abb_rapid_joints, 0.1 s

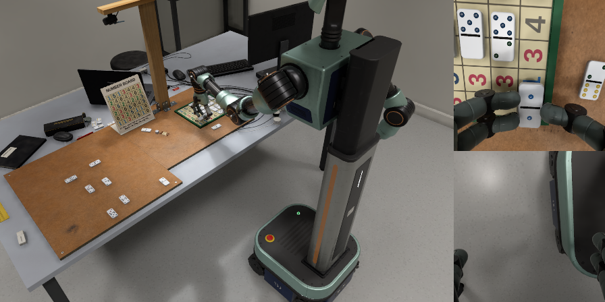R joints -46 10 78 14 -31 -89, 2 -310 447, 0 0 -100, 9 100 0, 126, tips 0 -75 146, 12 74 147, -12 74 147. L joints 41 -13 59 -10 -101 7, 612 124 787, 0 0 -100, -100 0 0, 18, tips 0 19 129, 12 -16 130, -12 -16 131. Torso joints 656. Base. Camera -555 1026 1793, 57 -51 -64, -69 -73 -3
T_ROB_R: MoveAbsJ [-46.3,10.0,77.6,13.6,-31.4,-89.4], vmax, fine, tool0;
T_ROB_R: g_MoveTo 126.1;
T_ROB_R: Set_thumb [0.0,-74.9,145.6];
T_ROB_R: Set_index [11.5,73.6,146.7];
T_ROB_R: Set_middle [-11.5,73.6,146.7];
T_ROB_L: MoveAbsJ [41.3,-13.0,59.2,-9.9,-101.1,6.7], vmax, fine, tool0;
T_ROB_L: g_MoveTo 17.7;
T_ROB_L: Set_thumb [0.0,18.6,129.4];
T_ROB_L: Set_index [11.5,-16.2,130.3];
T_ROB_L: Set_middle [-11.5,-16.3,130.6];
Set_torso [655.6];
Set_base [0.0,0.0,0.0];

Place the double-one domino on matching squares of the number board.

T_ROB_L: MoveAbsJ [41.1,-13.0,57.8,-10.0,-99.5,6.9], vmax, fine, tool0;
T_ROB_L: g_MoveTo 2.9;
T_ROB_L: Set_thumb [0.0,16.0,127.6];
T_ROB_L: Set_index [11.5,-12.8,128.8];
T_ROB_L: Set_middle [-11.5,-15.3,130.5];
Set_base [0.0,-0.1,0.0];
